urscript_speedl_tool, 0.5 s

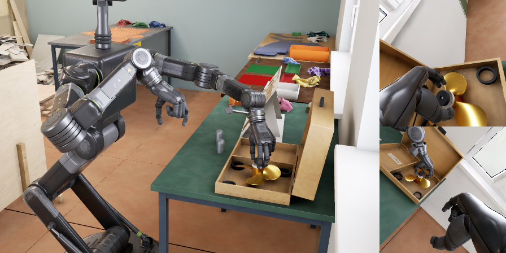R -47 474 1275, 0 100 0, 99 0 -11, 41, tips 15 8 124, 15 85 126, 6 43 74, -10 40 66, -21 39 60. L 254 660 1386, 0 100 0, -28 0 96, 54, tips 15 -12 125, 24 -80 125, 7 -82 125, -10 -41 63, -22 -40 58. Base. Camera 1556, 1 36 93, 100 -2 0

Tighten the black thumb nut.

speedl(in_tool([0.000, 0.000, 0.000, 0.00, 0.00, 0.00]), a=5) # right
rq_move(145) # right
set_thumb([0.000, 0.000, 0.000]) # right
set_index([0.000, 0.000, 0.000]) # right
set_middle([0.000, 0.000, 0.000]) # right
set_ring([0.000, 0.000, 0.000]) # right
set_little([0.000, 0.000, 0.000]) # right
speedl(in_tool([-0.001, 0.001, 0.000, 0.01, -0.01, -0.35]), a=5) # left
rq_move(115) # left
set_thumb([0.000, 0.000, 0.000]) # left
set_index([0.000, 0.000, 0.000]) # left
set_middle([0.000, 0.000, 0.000]) # left
set_ring([0.000, 0.002, 0.003]) # left
set_little([0.000, 0.000, 0.000]) # left
set_base([0.000, 0.000, 0.000])
